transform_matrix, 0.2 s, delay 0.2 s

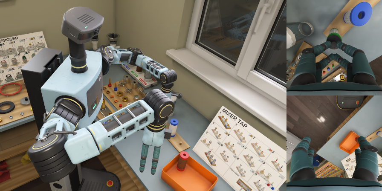R 400 -267 402, 0 0 -100, 0 100 0, 112, tips 19 -66 131, 19 66 131, -19 66 131, -19 -66 131. L 419 265 144, 0 0 -100, -8 -100 0, 9, tips 18 11 130, 19 -14 130, -19 -5 130, -19 5 130. Base. Camera 412 -782 1061, -9 77 -63, 98 17 8
right matrix: -1.000 0.001 -0.001 0.400 0.001 1.000 0.001 -0.267 0.001 0.001 -1.000 0.402; gripper: 0.112; thumb: 0.019 -0.066 0.131; index: 0.019 0.066 0.131; middle: -0.019 0.066 0.131; ring: -0.019 -0.066 0.131
left matrix: 0.997 -0.076 0.001 0.419 -0.076 -0.997 0.002 0.265 0.001 -0.003 -1.000 0.144; gripper: 0.009; thumb: 0.018 0.011 0.130; index: 0.019 -0.014 0.130; middle: -0.019 -0.005 0.130; ring: -0.019 0.005 0.130
base: 0.000 0.000 0.000

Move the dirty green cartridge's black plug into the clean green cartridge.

right matrix: -1.000 0.000 -0.002 0.400 0.000 1.000 -0.001 -0.267 0.002 -0.001 -1.000 0.402
left matrix: 0.997 -0.076 -0.001 0.418 -0.076 -0.997 0.003 0.264 -0.001 -0.003 -1.000 0.124; gripper: 0.000; thumb: 0.018 -0.009 0.120; index: 0.019 0.018 0.112; middle: -0.019 0.025 0.108; ring: -0.019 -0.023 0.109
